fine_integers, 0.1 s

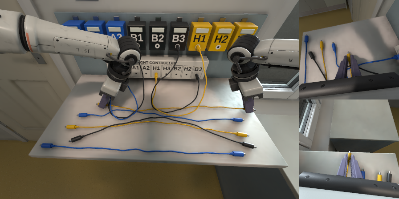R 496 -357 19, -5 -50 -87, -100 9 0, 12. L 485 213 18, 2 50 -86, 100 -4 0, 12. Base. Camera 150 5 407, 69 4 -73, 6 -100 0
49636,-35739,1850,18251,-20064,4918,1182,48454,21335,1808,-19626,-18944,-5304,1180,0,0,0

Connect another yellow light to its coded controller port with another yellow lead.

47993,-35438,4051,18629,-19776,5020,0,46860,20945,3913,-19955,-18768,-5310,0,16,2,-1
